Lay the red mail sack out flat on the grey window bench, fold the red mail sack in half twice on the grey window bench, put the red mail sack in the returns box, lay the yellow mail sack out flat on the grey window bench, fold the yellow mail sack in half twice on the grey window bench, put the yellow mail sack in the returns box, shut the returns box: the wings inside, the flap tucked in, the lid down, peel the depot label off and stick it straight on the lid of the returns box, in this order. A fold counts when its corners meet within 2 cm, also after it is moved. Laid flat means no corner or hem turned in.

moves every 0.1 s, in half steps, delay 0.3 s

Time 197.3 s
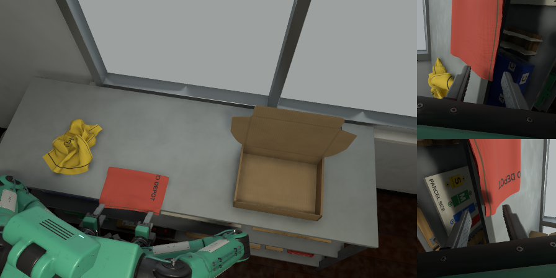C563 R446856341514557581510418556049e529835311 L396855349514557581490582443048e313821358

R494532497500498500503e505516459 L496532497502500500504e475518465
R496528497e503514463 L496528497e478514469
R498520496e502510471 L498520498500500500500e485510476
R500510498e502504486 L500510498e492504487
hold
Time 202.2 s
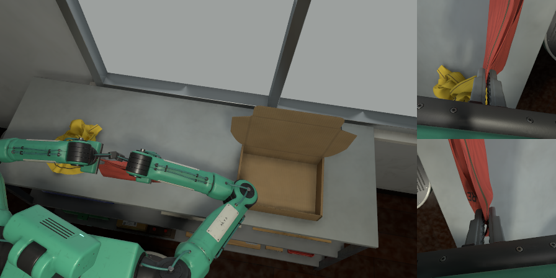C563 R451810380505596526517473595008e533789349 L402809388504597525484526405004e309774380

R503482506e508468501 L501482506
hold
hold
hold
R500498498
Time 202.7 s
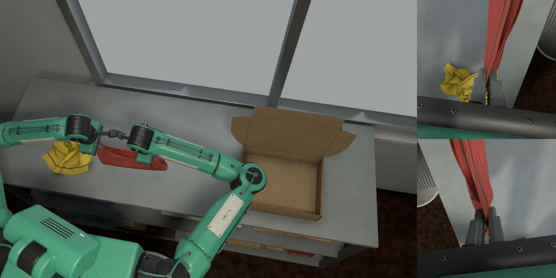C563 R452800385503598518517482597008e536773351 L403799394503598518483518403004e311766382

hold
hold
hold
hold
hold
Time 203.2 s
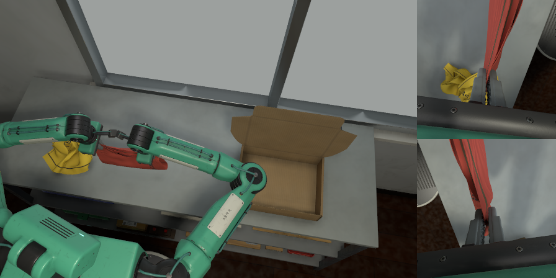C563 R452800385503598518517482597008e536773351 L403799394503598518483518403004e311766382

hold
hold
hold
hold
B500496500
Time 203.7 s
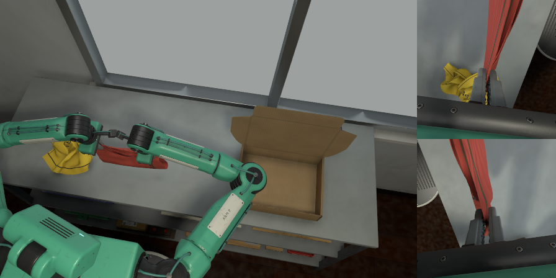C563 R452800385503598518517482597008e536773351 L403799394503598518483518403004e311766382

B500489500
B500481500
B500474500
B500467500
L504498498498500502500 B499461500
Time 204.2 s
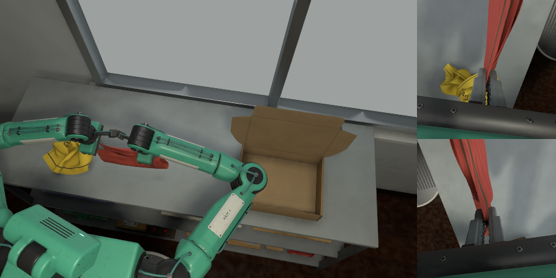C563 R454800385503598518517482597008e540773351 L405799394504598518483518403004e315766381

B499454500
R501498496 B500449500
B500443500
L504498498 B500439500
B500435499
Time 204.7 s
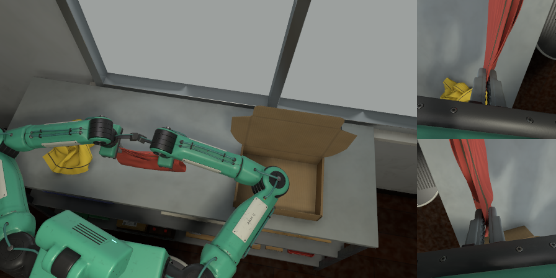C563 R475800381503598518517482597008e562773347 L426799390503599517483517403004e338766377

B499432499
B499431500
B500430500
B500430500
B499430500
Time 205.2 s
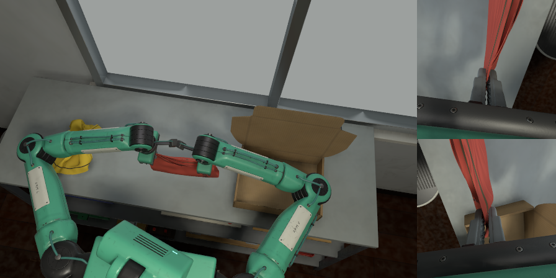C563 R510800375503598518517482597008e598773340 L461799384503599517483517403004e373766371

B499430500
B500432500
B500435499
B499440499
B499443500
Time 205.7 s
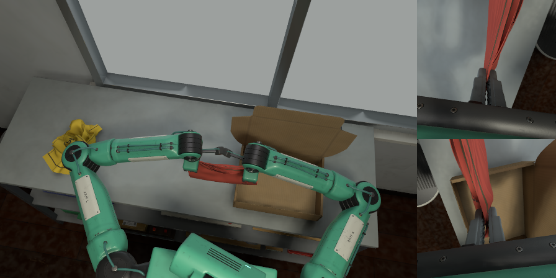C563 R548800368503598518517482597008e635773334 L499799377503599517483517403004e411766364

B500448500
B500455500
B500461500
B500467500
B500474500
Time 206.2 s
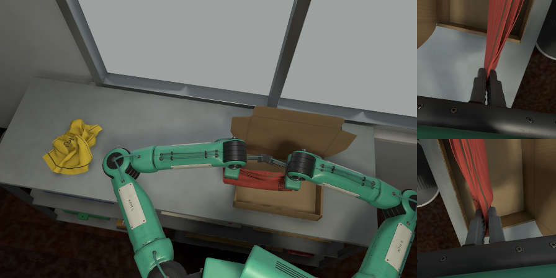C563 R580800362503598518517482597008e665773328 L530799371502598517483517403004e440766359

B500481500
B500489500
hold
hold
hold
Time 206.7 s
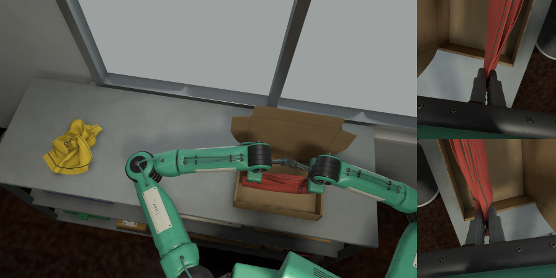C563 R594800360503598518517482597008e677773326 L545799369502598517483517403004e453766357

hold
hold
R507500511504500499500e510486497 L507500511504500499500
R512502531508500499500e517464494 L512502531508500499500
R522502558514498498500e519448491 L521504556514500498500
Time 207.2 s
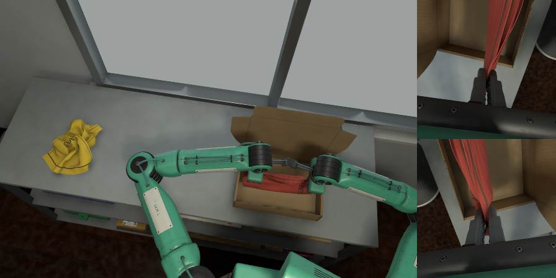C563 R593800360503598518517482597008e677773326 L544799369503598517483517403004e453766357

R530504579518498498500e521460489 L528506575520498497500
R536508590522498497500 L531508587524498495500
R534512590524498497500 L534510588524498495500
R527520581520500497500 L526522579520500497500
R521534570516500496500e494534501 L519536568518500498500
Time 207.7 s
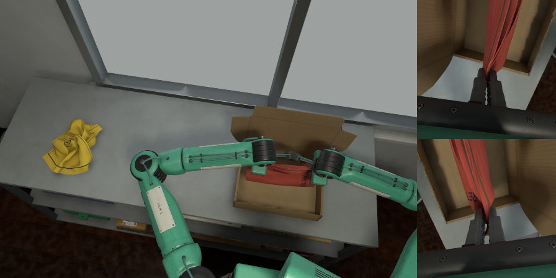C563 R599801375505596529516471594008e682764324 L549801383504596529484529406004e458767359

R513548555514500496500 L511546555514500496500
R507556541510500499500 L507554541510500497500
R504556528506500499500 L504558528506500499500
R502556514504500499500 L502556514504500499500
R499558494 L499558494
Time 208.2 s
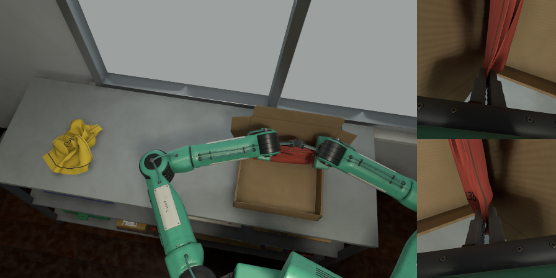C563 R605811394507590542515457589007e681772323 L555810402507590542485543411004e462773360

R497558476500498500500 L497558478500500500500e493524493
R493558461496500501500 L493556463496500501500
R492558451492500501500 L491558449492500501500
R491560443490500501500 L490560441490500503500
R492560437488500502500 L490560437488500504500
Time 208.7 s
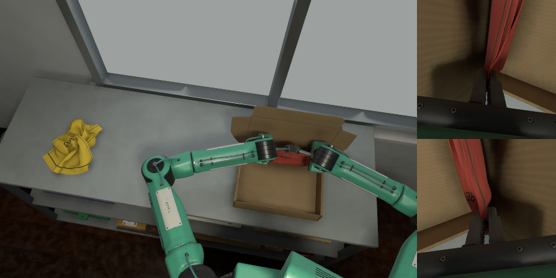C563 R605827394507590544514456589007e681780321 L556826402507590544485544411004e461780358

R491558433486500504500e506526485 L489556435486500502500
R489556433486500504500 L489556433486500502500
R488552437484500502500 L489552435484500502500
R490550439480500503500 L490550439480500503500
R491542447478500503500 L491542447480500503500
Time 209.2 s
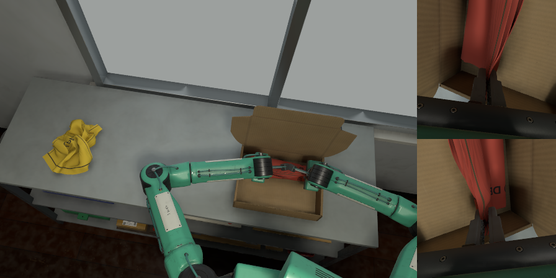C563 R603844378505594534515466593008e683788317 L553843386505594534485534407004e458788354

R494536452480500503500 L492536453480500505500
R495528464484500502500 L495526464484500504500
R497516476490500501500 L497518476488500502500
R498508488494500501500 L498508486
R499502494
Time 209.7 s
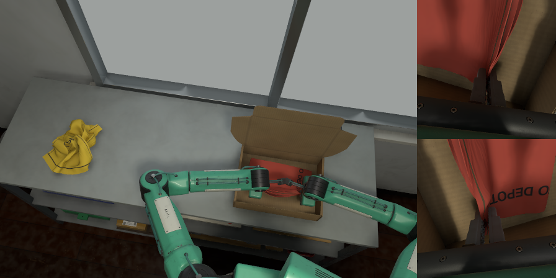C563 R600856364503598517516482597007e683794314 L550855372502598518484518403004e457794352

hold
hold
hold
R500500498500500500525 L500498498500500500528
hold
hold
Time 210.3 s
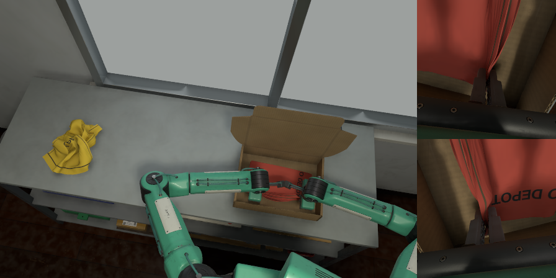C563 R600857362502599514516486598007e682795314 L550857370502599514484514402004e457795351

hold
R500494498 L500494498
R499486496498500500500 L500488498498500500500
R497474494496500501500 L498476496496500501500e503482508
R497460494494498501500 L497460494494498501500
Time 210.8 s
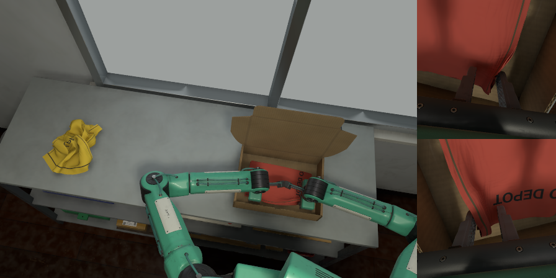C563 R600857362502599514516486598033e682795314 L550856370502599514484514402032e457795351

R498448496492498501500 L497446494494498501500
R500434500492500501500 L500432500492500501500
R500420502492500501500 L501420504490500501503
R501412508492500501500e499454520 L501412510492500501500
R502412512492500501505 L502414512492500503500
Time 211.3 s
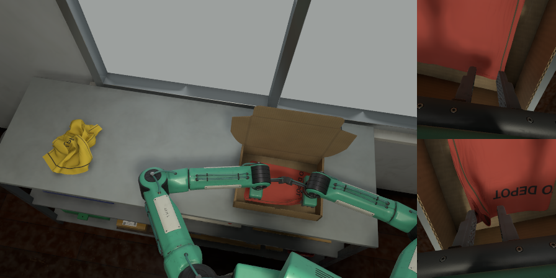C563 R599846361501600508515492598033e683790316 L550845369501600508485509402032e457789354

R502416512492500501500 L502416512492500503500
R501430508492500501503 L503430508494500501505
R501452506 L502450504496500501500
R501470504498500500500 L500470502
hold
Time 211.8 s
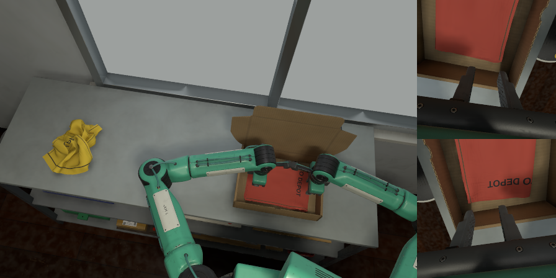C563 R600824364500600501515499599040e682779321 L550823373500600501485501401040e459779358

R500496498
hold
L500498498
L500502498500496498500
L498510498501490496500
L494526499503480492497
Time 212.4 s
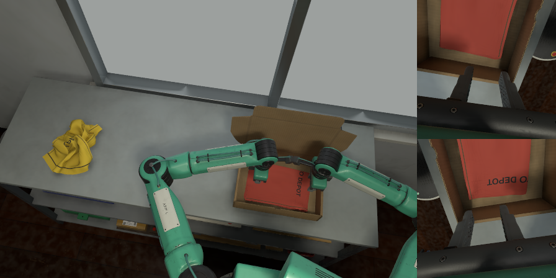C563 R600820365500600500515500599040e681777322 L550819373500600500485500401040e460777358

L492542499504468485500
L490552497505458479496e458536469
L488560498505452477500e453540464
L488564498505450477495e454544460
L490564497507448477500
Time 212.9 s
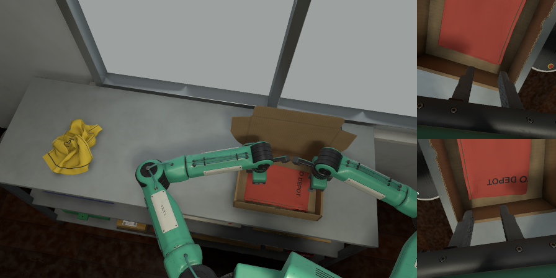C563 R600820365500600500515500599040e682777322 L549826373508600503504503400033e453783354

L490562497507450477495
L490558497505454479500
L492548499506460481495
L494534499504472487500
L496520499503484494500
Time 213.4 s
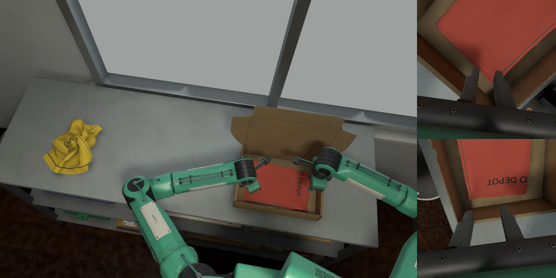C563 R600820365500600500515500599040e682777322 L546844373524596517550502413023e442796342

L500506498502494498500
hold
L502498498500500500500
hold
L500498498
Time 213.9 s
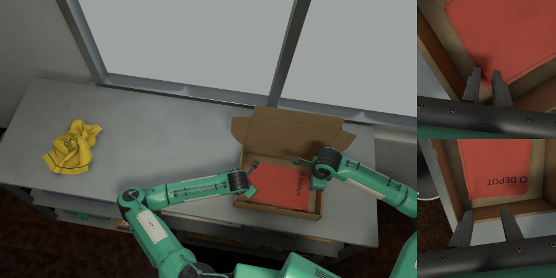C563 R600820365500600500515500599040e681777322 L545851373528593524565500424018e439800338

L500496498
L502488498499506504500
L504474498497516510500
L505454495496532519500
L507438495495544525505
L505434495494552529500
L499438496493556527500
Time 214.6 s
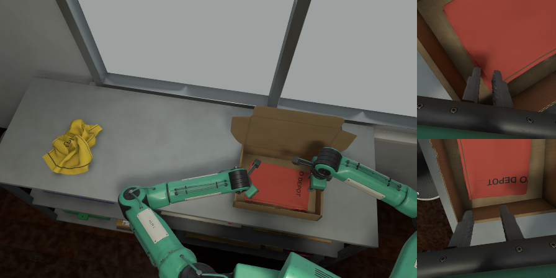C563 R600820365500600500515500599040e681777322 L545847373525595520558502419018e442796342

L492446497495562523503
L486454500494564519505
L484462500494560517500e515460520
L484466500494554515500
L488472500495544511500
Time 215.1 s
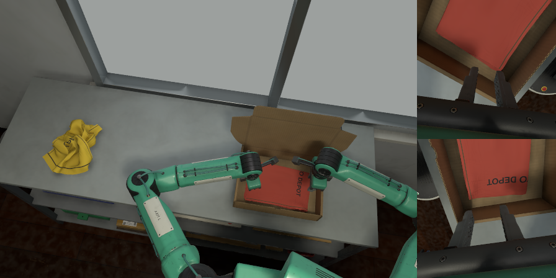C563 R600820365500600500515500599040e681777322 L545831373509599506508506400028e449784352

L492480499497528506500
L496490499499514504500
L500496498500504502503
hold
hold
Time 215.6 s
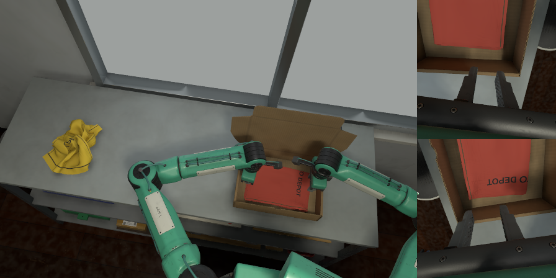C563 R600820365500600500515500599040e681777322 L542824373500600500468500405028e451777354

hold
hold
B500501500
B500506500
B500513500
B500521500
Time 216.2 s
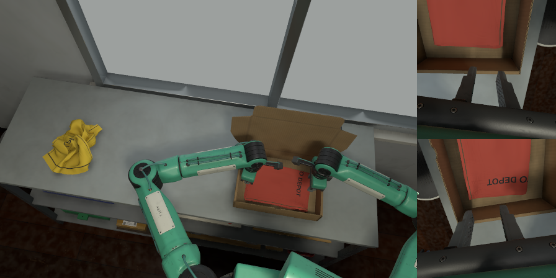C563 R600820365500600500515500599040e681777322 L542824373500600500467500405031e451777354

B500527501
B500534501
B500540500
B500546500
B499551501
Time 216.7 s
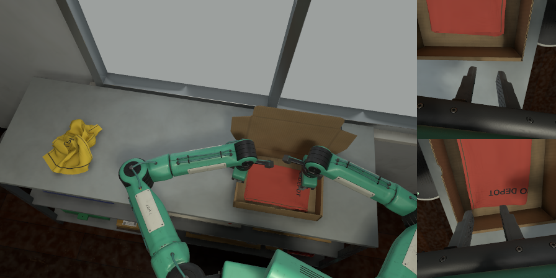C563 R588820367500600500515500599040e669777324 L529824375499600500468500405031e439777356

B499555501
B500560501
B500564501
B500567501
B500569501
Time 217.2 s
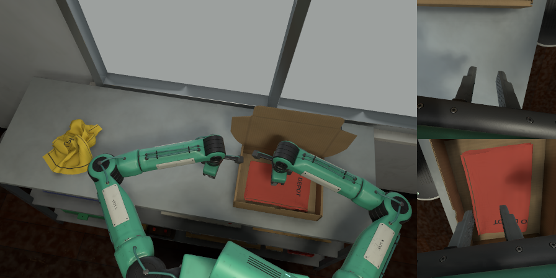C563 R559820372500600500515500599040e641777329 L501824380499600500468500405031e411777361

L500498498 B500572501
B499571501
B499572501
B500571501
B500570501
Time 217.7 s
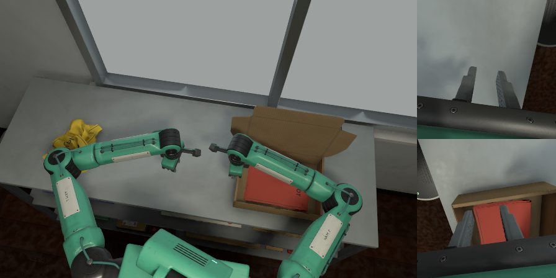C563 R521820378500600500514500599040e603777336 L462824386500600500468500405031e372777366

B500567501
B499564501
B499561501
B500557501
B500553501
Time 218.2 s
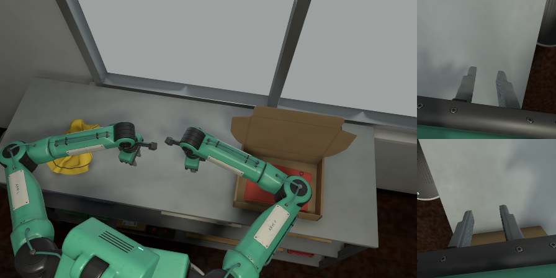C563 R483820385500600500514500599040e565777342 L424824392500600500468500405031e335777372

B500547501
B500542501
B500535500
B500528500
B500523500
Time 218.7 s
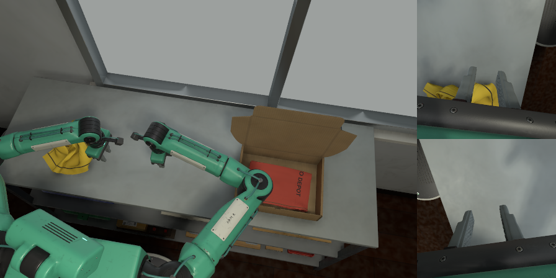C563 R455820389500600500514500599040e537777347 L396824396500600500469500405031e307777376

B500516500
B500508500
hold
hold
hold
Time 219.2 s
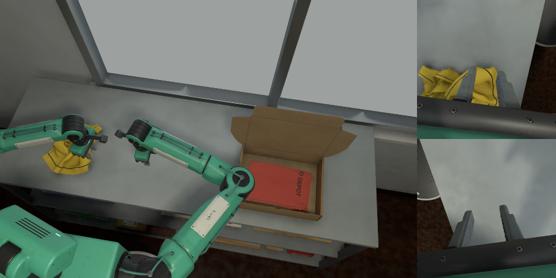C563 R444820391500600500514500599040e527777348 L385824398500600500469500405031e296777378

hold
hold
L482502500500506500500
L464504503500516500500
L436508506500528500500
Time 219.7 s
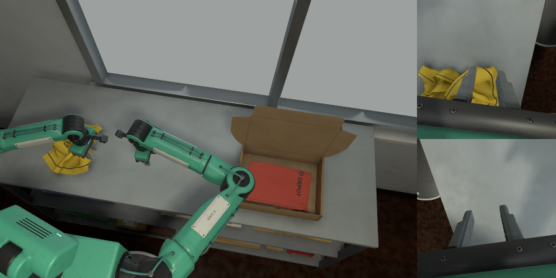C563 R445820391500600500514500599040e527777349 L386824398500600500469500405031e296777378

L413512511502538500500
L395514514502544500500
L387516515500548500500
L387518515500550500500
L389518514502550500500
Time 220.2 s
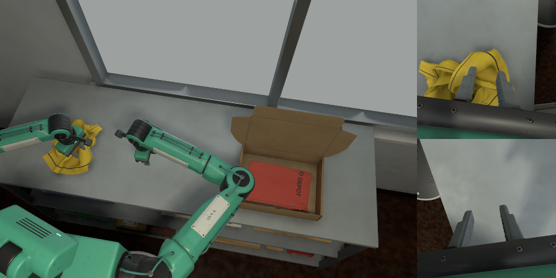C563 R445820391500600500514500599040e527777349 L367827401500600500443500418031e281776368

L395520514502552500500e441484437
L399524513502554498500e450484440
L405526512501556496500e456486443
L409530512501558496500
L415530511503556496500
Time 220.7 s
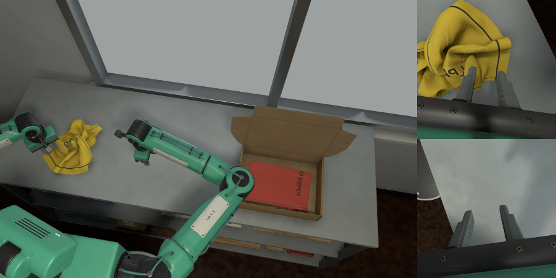C563 R445820391500600500514500599040e527777348 L337833405502600500411502454031e262772349

L425526510504550498500
L444516505502538498500
L466510502502526498500
L486504502
L498498498
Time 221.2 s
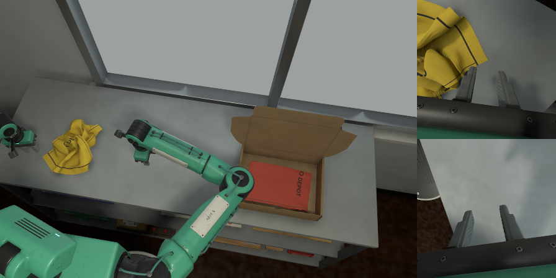C563 R444820391500600500514500599040e527777349 L315841408506600500400506499031e254770337

L502496498
hold
L502498498
hold
L504498498
L506496497
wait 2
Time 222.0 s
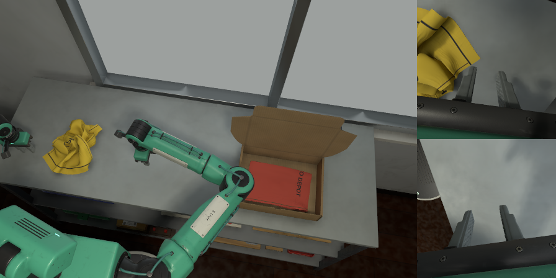C563 R445820391500600500514500599040e527777349 L313841409507600500400506504031e254770336

hold
L508510501500502500500
L515526504
L521546505
L525558507498500502500
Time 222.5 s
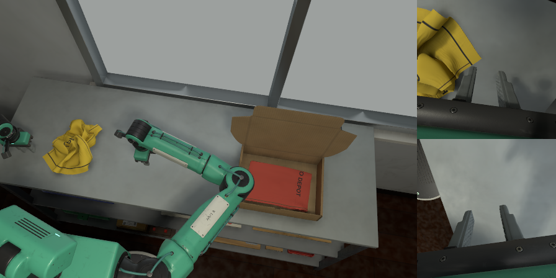C563 R445820391500600500514500599040e527777349 L314842409507600500400507505031e254770337

L523558505
L516552500
L508536499e510510513
L506522497
hold
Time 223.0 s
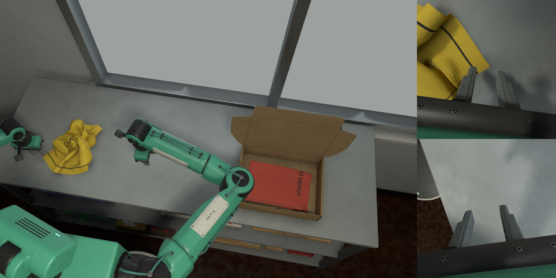C563 R445820391500600500514500599040e527777349 L319857411506600499400506505031e259777343

hold
L500498498
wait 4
L500496498
hold
hold
hold
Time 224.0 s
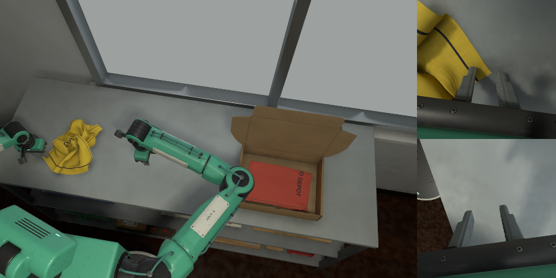C563 R445820391500600500514500599040e527777349 L320860411506600499400506505031e259777343

L502500498
L502502498
L502506498
L502506498
L504506498
L504506498
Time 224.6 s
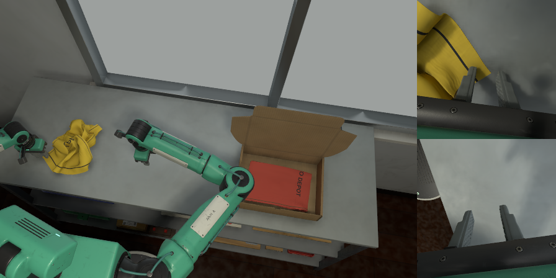C563 R445820391500600500514500599040e527777349 L320861411506600499400506505031e259777343

L502506498
L502506498
L502508498
hold
hold
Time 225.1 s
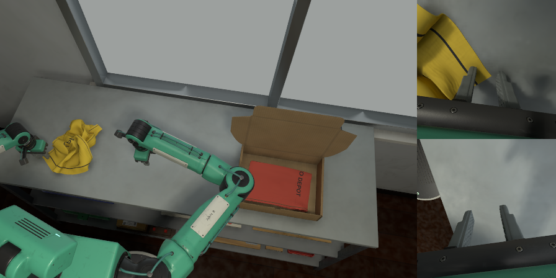C563 R445820391500600500514500599040e527777349 L320862411505600499400505505031e260778344

L504506499500500498489
L510506499
L518506498501502496489
L522504497501502494500
L514504496499500496495
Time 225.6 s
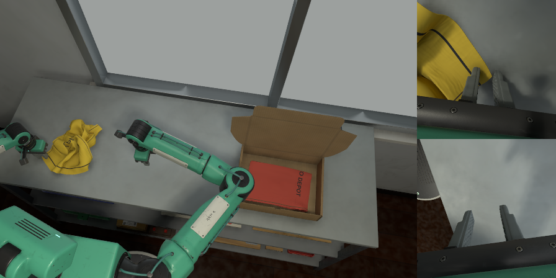C563 R444820391500600500514500599040e527777349 L319862411505600499400505504021e260778344

L514504496499500496495
L511506494
L507506495500500498500
hold
hold
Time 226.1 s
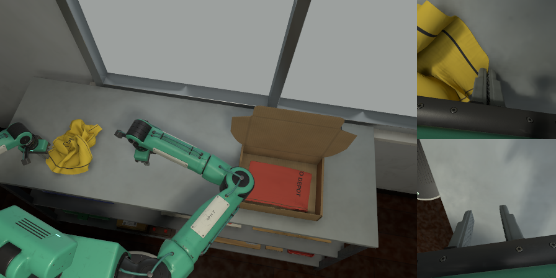C563 R445820391500600500514500599040e527777349 L323862411508600499400508505002e260779345

R504490499501508504500 L506492497500498500500
R506478501499516508500 L510476497500494502500
R511462505498528512500 L514448498502488502500
R515450506496540519504 L520424499502486504500
R517440506497546521500 L522414499502484504500
R519440506497548523503 L524412501502482504500
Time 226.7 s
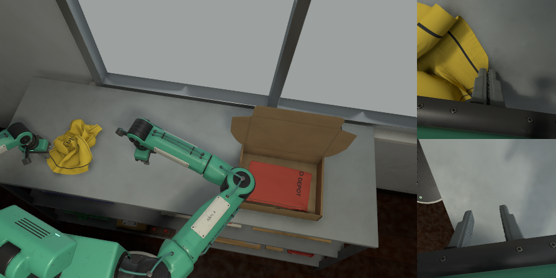C563 R445817391496600499522502598040e529776347 L325859411508600500400508502002e260777344

R519438508495550523500 L527410503502480504500
R517438508493548521503 L533410504502480504500
R519438510491546521500 L543412504502478502500e518480532
R519438510487546524500 L555412505502476498500e523478537
R523438507481546525500 L563412506501476496500
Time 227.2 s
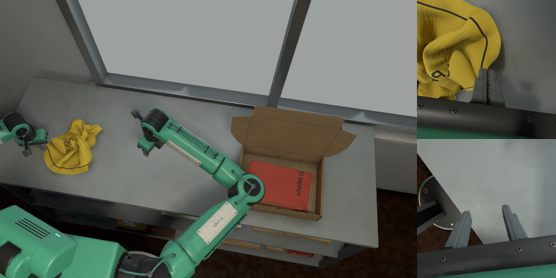C563 R450801394477597502561513578050e536774341 L331836412504600504401505485002e261772347

R521438507481544525500 L567412505501474496500
R521438507481544525500e514486486 L569412505503472496500
R521440507479544523500e518482484 L569414505503474496500
R523438507479544525500e516486484 L569410507501474496500
R521438507481544525500 L569412507501472496500
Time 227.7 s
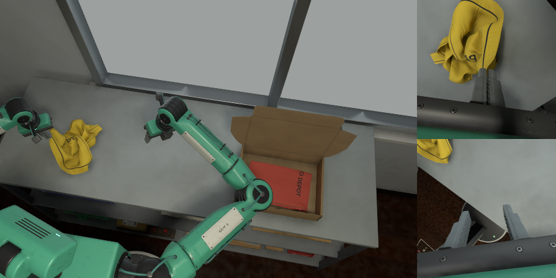C563 R455785397457590502583538542050e541771336 L347812414505600507408508463002e269767358

R519438508479544525500 L568410507503472496500
R515438508477542523500 L565412506503474496500
R507436509473538524500e500494500 L561412506501474494500e556458541
R499438510469536526500e497486506 L557414505501472494500e553450535
R495440511467532526500 L553414505501474494500e548436526
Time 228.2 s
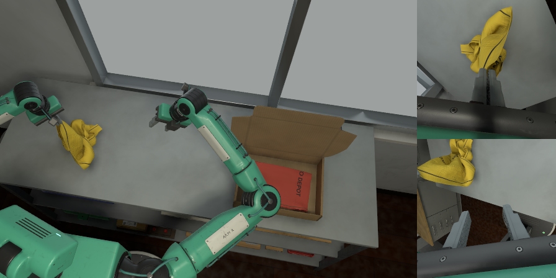C563 R460768400440580506580560496050e545767332 L365788416507599512420512441002e283759372

R493438511465530525500 L551414503501474494500e549434522
R491436511465532527500 L551410503501474494500e548428516
R491438511465532527500 L553412503501474492500e550426512
R493438511465532527500 L553410505503474492500e554434511
R491436509465530527500 L551412505503474494500e555434507
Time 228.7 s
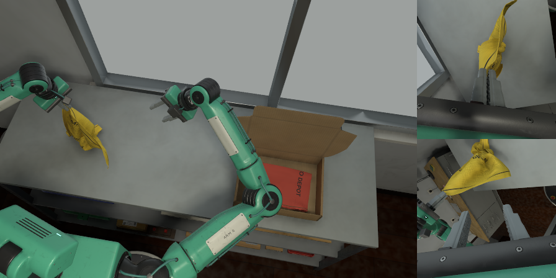C563 R460751404425566506556568453050e544763333 L381765418509599514439517423002e296741378

R483436512463530527500 L547412504501474494500e554426499
R470436514461528527500 L545412502501474494500e554432495
R448436517461524527500 L536412501503478494500e552444495
R428438521459520527500 L529412502503480494500e542434482
R412438524457518528500 L522412501503482494500e542434480
